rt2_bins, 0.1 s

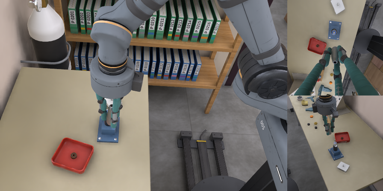R 540 -82 152, 0 0 -100, -64 -77 0, 26. Camera 511 371 781, -7 -65 -76, -100 0 10

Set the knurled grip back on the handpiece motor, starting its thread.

0 131 117 131 128 128 130 255
